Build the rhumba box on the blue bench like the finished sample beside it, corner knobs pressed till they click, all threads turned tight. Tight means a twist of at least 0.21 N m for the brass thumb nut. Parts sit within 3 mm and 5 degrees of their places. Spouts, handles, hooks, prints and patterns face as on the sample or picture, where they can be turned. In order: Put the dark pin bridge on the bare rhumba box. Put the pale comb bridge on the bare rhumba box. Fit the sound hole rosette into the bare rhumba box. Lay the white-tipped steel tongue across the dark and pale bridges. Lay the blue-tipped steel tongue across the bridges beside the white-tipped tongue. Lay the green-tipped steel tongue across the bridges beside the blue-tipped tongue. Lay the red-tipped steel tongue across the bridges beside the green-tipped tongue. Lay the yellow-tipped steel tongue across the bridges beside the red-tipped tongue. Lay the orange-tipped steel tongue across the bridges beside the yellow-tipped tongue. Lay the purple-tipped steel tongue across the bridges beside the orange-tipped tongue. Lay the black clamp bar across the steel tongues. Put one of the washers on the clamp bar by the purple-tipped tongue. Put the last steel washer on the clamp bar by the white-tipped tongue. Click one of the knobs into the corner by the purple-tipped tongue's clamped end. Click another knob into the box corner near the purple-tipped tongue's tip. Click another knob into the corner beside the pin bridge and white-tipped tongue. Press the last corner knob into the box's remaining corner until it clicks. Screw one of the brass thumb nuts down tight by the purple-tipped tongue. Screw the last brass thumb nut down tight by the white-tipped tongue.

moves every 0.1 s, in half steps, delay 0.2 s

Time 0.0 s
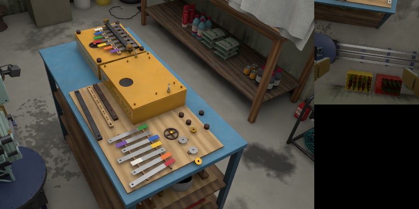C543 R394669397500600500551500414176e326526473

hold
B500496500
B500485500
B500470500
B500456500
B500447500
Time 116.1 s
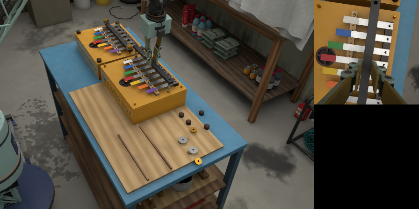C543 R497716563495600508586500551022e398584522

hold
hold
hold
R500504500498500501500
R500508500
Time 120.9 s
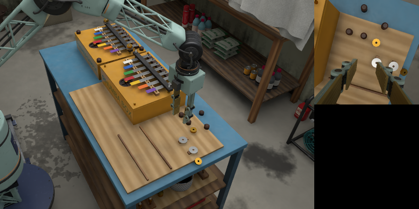C543 R530732483499600501561501421053e420599486

R510564478497512497500
R503548491
R503536497498502499500
R500520500
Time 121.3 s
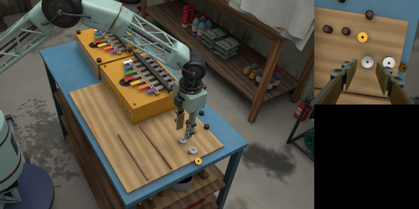C543 R533746475499600501551501414053e427608481

hold
hold
hold
hold
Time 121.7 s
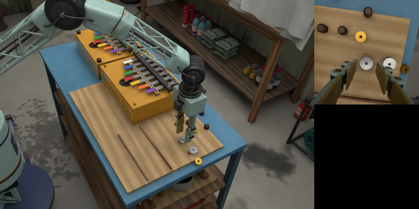C543 R533750475500600500550500414053e429609481

R501516502
R501534502
R501542502
R500532500
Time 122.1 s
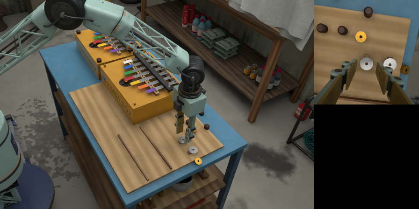C543 R533751475500600500551500414053e429610482

R500516500
R502506499501500498480
R500500500
R500498500500500500500
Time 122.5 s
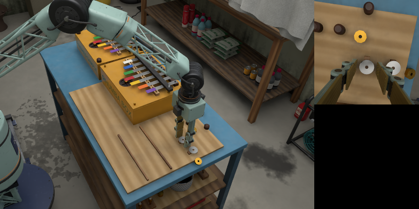C543 R533757475500600500551500414053e431613482

hold
hold
hold
R500498500500500500495
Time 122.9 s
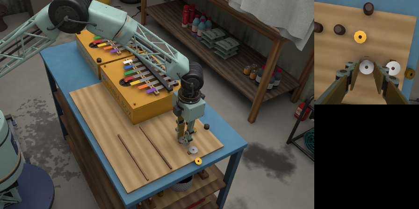C543 R533757475500600500551500414037e431612482

R498484501
R497468505500504500500
R495446518500516500500
R490434536500530500500
R482422558500548500500
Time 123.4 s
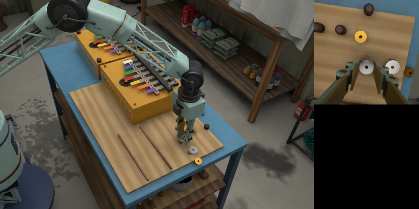C543 R533754476500600500550500413036e430611482

R478416573501562502500
R475416585501570502500
R474420587501572504500
R474426589501574502500
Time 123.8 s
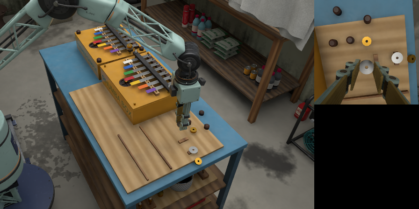C543 R530739486502600500520499402036e423602488

R474432587502574501500
R474440587502574501500
R475446585502572501500
R477456582503568503500
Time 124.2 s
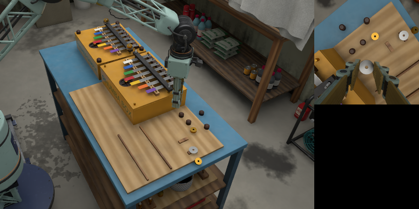C543 R524723504501600499468499405036e414593497

R479468575503564503500
R482488564502554501500
R485506548502542501500
R490520530502526501500
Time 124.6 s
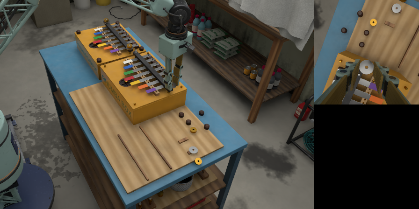C543 R519714521501600499427500432036e409589505

R496520514502512501500
R499514504
hold
hold
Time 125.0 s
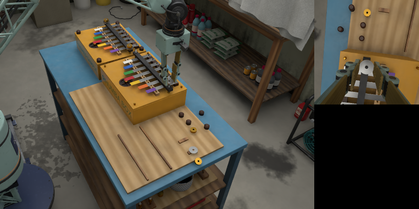C543 R517717528500600500414500449036e409590509

R500500500
R502506499
R502510499
R502512499
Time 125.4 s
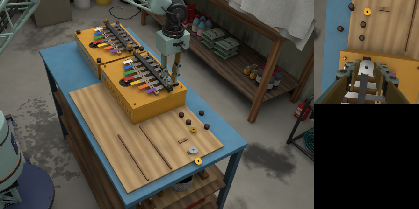C543 R517717528500600500414500449036e409590509

R500512500
R500512500
R500516500
R500516500
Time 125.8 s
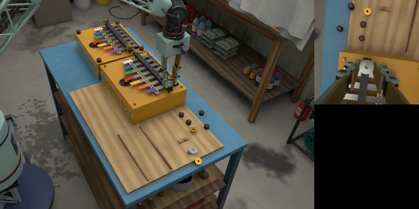C543 R517720528500600500414500449036e410590509

R500518500
R500518500
R500516500
hold
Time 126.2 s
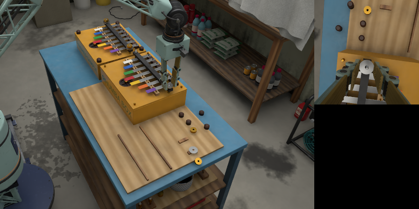C543 R517723528500600500414500449036e411591509

R500506500
hold
hold
R500506500500500500511
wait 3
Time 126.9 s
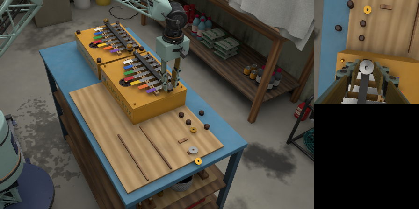C543 R517724528500600500414500449036e411592509

hold
hold
R500492500
R500480500
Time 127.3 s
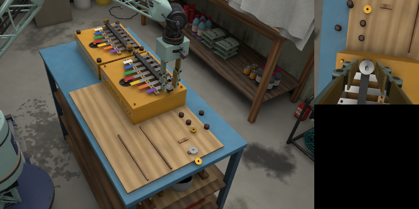C543 R517725528500600500414500449048e411592509

R503470491500506500500
R511474474500516500500
R522488449500528500500
R531502428500542500500
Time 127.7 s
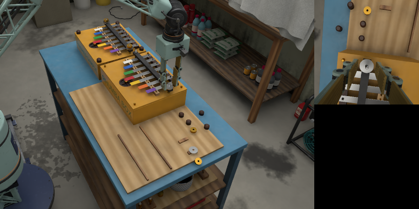C543 R517721528500600500413500450048e410591508

R538516409500552500500
R542528398500558500500
R545536393499562498505
R545542393499562498500
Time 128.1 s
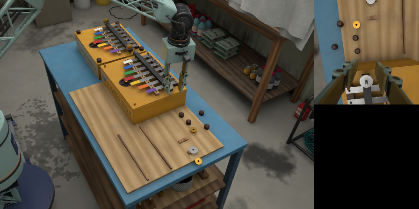C543 R522720517500600500404500471048e414593502

R546544394498562499500
R546548394498560499500
R543552399498558499500
R540552404497554497500
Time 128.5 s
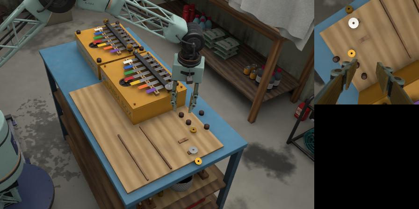C543 R531727495499600501401499515053e423602490

R535554416497548497500
R529548429497542497500
R525544444497532497500
R517542459497524497500
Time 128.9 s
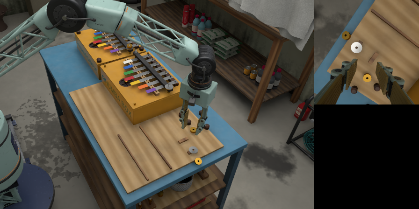C543 R540739473499600501417498556053e431613480

R512534476497514497500
R507524488498508499500
R503514497
R500506500499500498500
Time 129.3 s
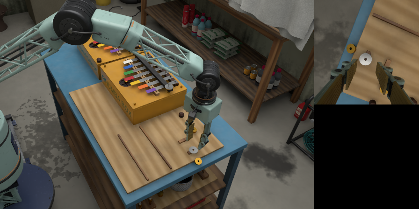C543 R544748463499600500429499571053e436619475

R498500501
hold
R502500499
hold
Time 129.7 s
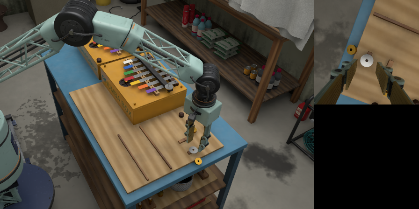C543 R545750463500600500430500571053e436620475

hold
hold
R502500499
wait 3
R500516500
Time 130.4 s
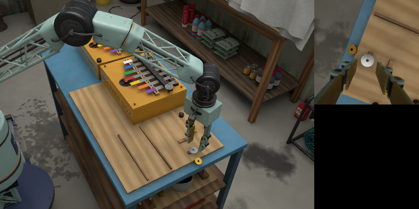C543 R545750463500600500430500571053e436620475

R500532500
R500542500
R498532501
R498518501
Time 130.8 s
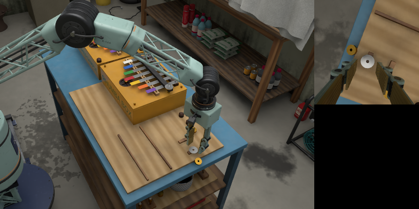C543 R545754463500600500430500571053e437621474

R500508500500500500479
hold
R500500500
hold
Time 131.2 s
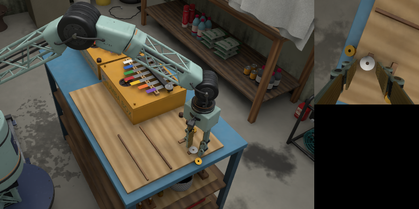C543 R545757463500600500430500571053e438623474

hold
hold
R500496500
R500484500500500500494
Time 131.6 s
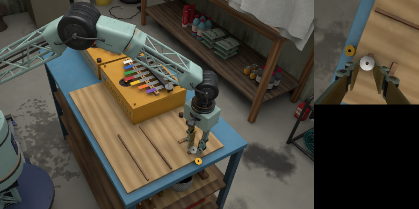C543 R545757463500600500430500571037e438623474

R499466502
R497440509500498500500
R489418520500494500500
R479404540498488501500
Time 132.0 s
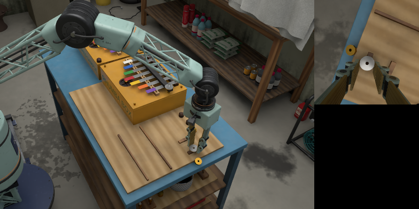C543 R545753463500600500430500571037e437622474

R468402562499484502500
R458412583499478502500
R453422593501474502500
R449438601501472504500
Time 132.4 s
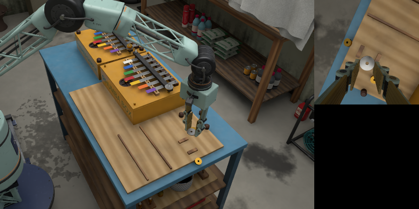C543 R540734473501600499424501565037e430610479

R448448605501472504500
R445456608501470504500
R443460611501470504500
R444466613503470503500
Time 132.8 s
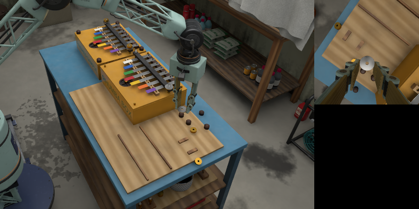C543 R530721493501600499413502548037e419597490

R443474615503468503500
R441476616503468503500
R441480616501468504500
R441484616501468504500
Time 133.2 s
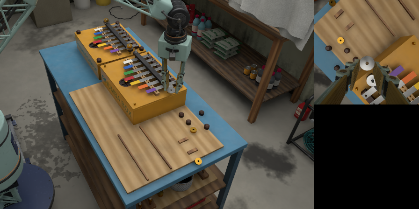C543 R518715516502600499404502528037e408588502

R441488616503468503500
R443490615503468503500
R443492615503468503500
R441494618502468501500
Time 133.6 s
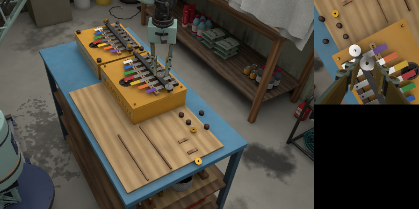C543 R505711540501600499400501506037e400583513

R441498618502468501500
R441502618502468501500
R443504615503468503500
R442508613503470503500
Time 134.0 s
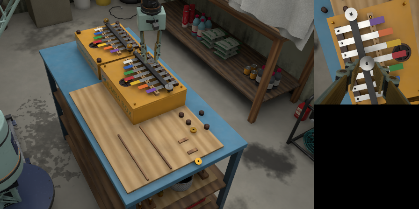C543 R493710564501600499402501482037e392580523

R443510611502470501500
R448514599502474501500
R456516584502476501500
R468520566502482501500
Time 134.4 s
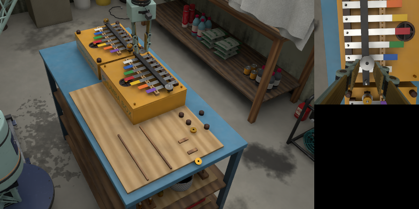C543 R482712587501600499408500461037e387580534

R476520551502486501500
R484518532502492501500
R493516517502496501500
R498510507502498501500
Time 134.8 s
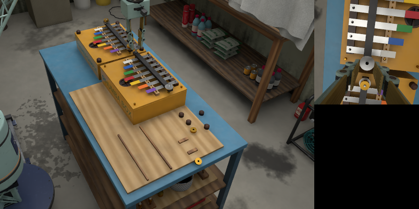C543 R475716600501600499413500451037e385581542

hold
hold
hold
R498504499
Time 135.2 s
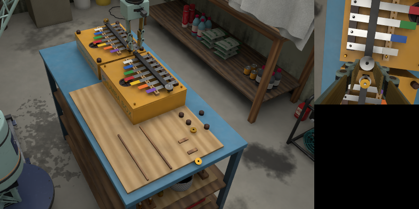C543 R474717601500600500414500449037e385582543

R498510499
R498512501
R501512502
R500512500
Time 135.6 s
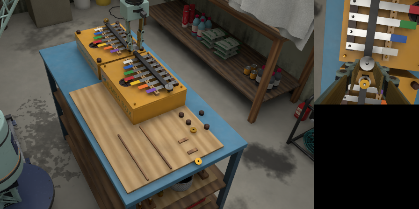C543 R474719601500600500414500449037e385582543

R500514500
R500516500
R500518500
R500518500
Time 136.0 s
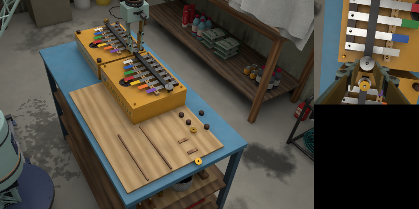C543 R474721601500600500414500449037e386583544

R500514500
hold
hold
hold
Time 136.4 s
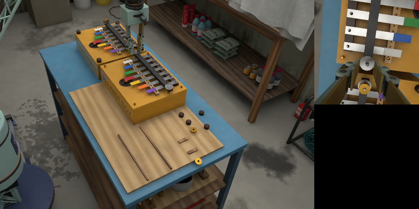C543 R474724601500600500414500449037e387584545

hold
R500502500500500500511
hold
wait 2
R500492500
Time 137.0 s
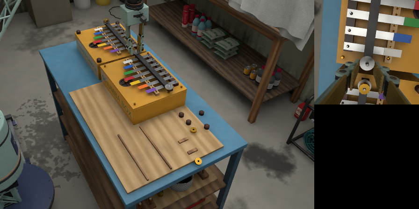C543 R474725601500600500414500449039e387584545

R502478499
R507464489
R519458473500498500500
R533456450
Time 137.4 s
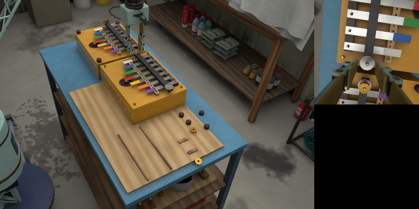C543 R474723601500600500414500449048e387583544

R548454431500496500500
R560456413500494500500
R566462405500494500500
R569470402498494501491
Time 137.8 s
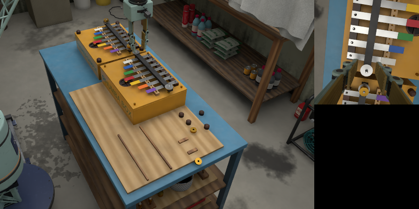C543 R480714592500600500415500448048e387581538

R568474400498494501500
R570480400498494499500
R572484397498496499500
R572492399498496499500
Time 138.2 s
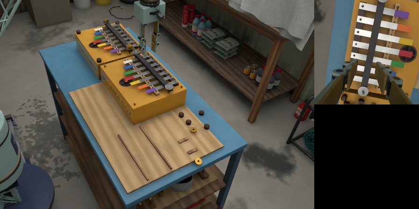C543 R494707573499600501417500444048e393581528

R572498397498494499500
R572504397497494497500
R570512398497494497500
R568524400497494497500
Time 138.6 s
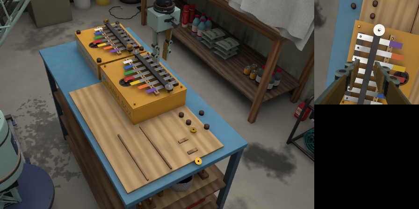C543 R509704552499600501419500441039e401585519

R569538404498494499500
R565556412498496499500
R558574420497496497500
R543590435
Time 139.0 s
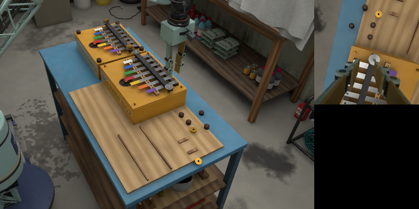C543 R523708531499600501422500437039e412593509

R532602455499498496500
R520606475
R508598491497498497500
R500582500
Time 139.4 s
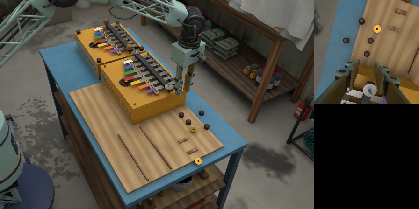C543 R532723518499600501423499436039e423603503

R499568502
R499548502
R501530502
R501516502
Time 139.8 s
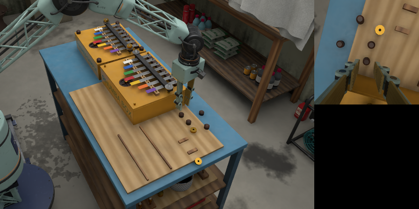C543 R534743515499600500424499435039e428609503

hold
R498502501
hold
hold
